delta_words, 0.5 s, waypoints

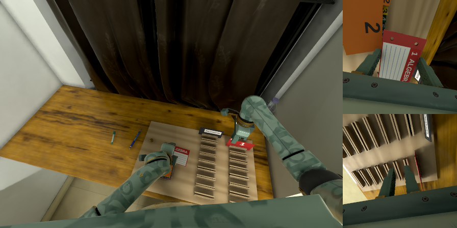R 290 634 331, -4 99 -12, 30 12 95, 20. L -2 668 273, 21 83 52, 26 -56 79, 76. Base. Camera 1541, 0 80 60, 100 0 0

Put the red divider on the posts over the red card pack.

R right 94 down 32 away 15 tipaway 6 ccw 4 tipright 2 L left 36 down 20 near 20 tipnear 21 ccw 4 tipleft 7 close 3 B500500500
